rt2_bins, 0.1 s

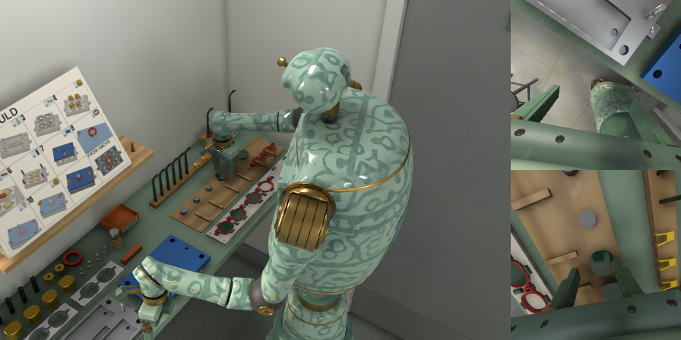R 419 -421 869, 0 0 -100, 91 -42 0, 52. L 387 263 910, 0 0 -100, 0 -100 0, 110. Base. Camera -93 1138 2321, 18 -73 -66, -97 -26 1

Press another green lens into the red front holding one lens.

0 129 128 128 128 128 128 134 128 128 128 128 128 128 0 128 128 128
